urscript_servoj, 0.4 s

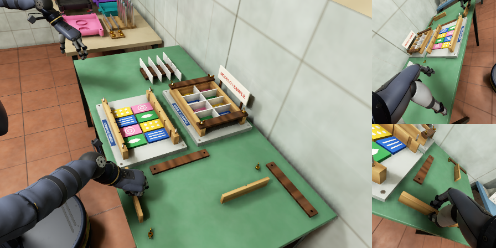R joints 65 102 -93 131 37 -47 71, 380 -437 34, 0 0 -100, 95 -30 0, 7, tips 15 35 124, 25 56 126, 7 58 125, -9 40 59, -21 40 54. L joints 119 77 -117 117 109 -52 -21, 460 269 173, 1 0 -100, -57 82 -1, 96, tips 15 9 124, 24 -102 125, 6 -102 125, -10 -41 66, -21 -39 60. Torso joints 658. Base. Camera 181 -884 801, 48 55 -68, 80 -59 9
servoj([1.1403, 1.7757, -1.6214, 2.2806, 0.6444, -0.8262, 1.2449]) # right
rq_move(238) # right
set_thumb([0.015, 0.035, 0.124]) # right
set_index([0.025, 0.056, 0.126]) # right
set_middle([0.007, 0.058, 0.125]) # right
set_ring([-0.009, 0.040, 0.059]) # right
set_little([-0.021, 0.040, 0.054]) # right
servoj([2.0813, 1.3388, -2.0500, 2.0415, 1.8943, -0.9148, -0.3624]) # left
rq_move(1) # left
set_thumb([0.015, 0.009, 0.124]) # left
set_index([0.024, -0.102, 0.125]) # left
set_middle([0.006, -0.102, 0.125]) # left
set_ring([-0.010, -0.041, 0.066]) # left
set_little([-0.021, -0.039, 0.060]) # left
set_torso([0.658])
set_base([0.000, 0.000, 0.0000])

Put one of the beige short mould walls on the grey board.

servoj([1.1517, 1.7968, -1.5723, 2.3039, 0.7137, -0.8548, 1.1941]) # right
rq_move(255) # right
set_thumb([0.017, 0.051, 0.119]) # right
set_index([0.023, 0.048, 0.123]) # right
set_middle([0.006, 0.050, 0.122]) # right
set_ring([-0.010, 0.041, 0.056]) # right
set_little([-0.021, 0.041, 0.052]) # right
